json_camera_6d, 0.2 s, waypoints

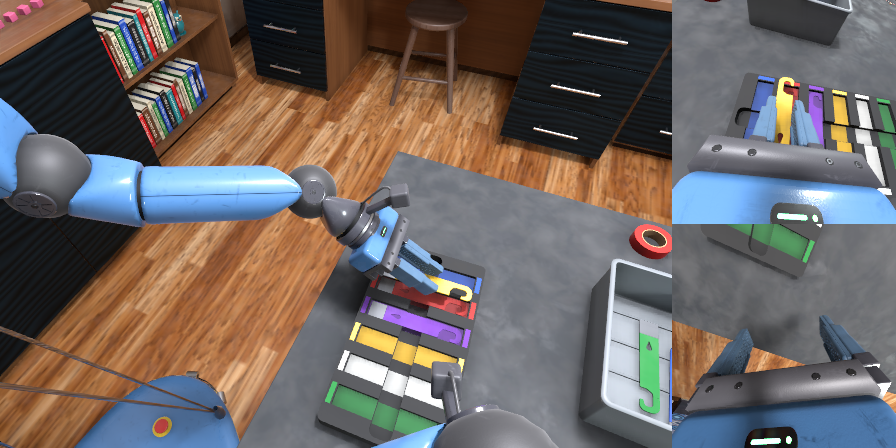R 94 278 403, 3 62 78, 98 -16 8, 94. L 141 81 649, 79 56 22, -36 73 -57, 23. Camera 616, -3 -62 -78
{"right": {"position": [0.094, 0.278, 0.403], "rotation": [-0.175, -0.768, 0.617, 0.984, -0.156, 0.085], "gripper": 0.094}, "left": {"position": [0.141, 0.081, 0.649], "rotation": [0.487, -0.376, -0.789, -0.362, 0.735, -0.573], "gripper": 0.023}}

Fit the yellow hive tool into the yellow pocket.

{"right": {"position": [0.094, 0.278, 0.403], "rotation": [-0.175, -0.768, 0.616, 0.984, -0.156, 0.084], "gripper": 0.094}, "left": {"position": [0.125, 0.110, 0.620], "rotation": [0.485, -0.377, -0.789, -0.363, 0.734, -0.574], "gripper": 0.014}}
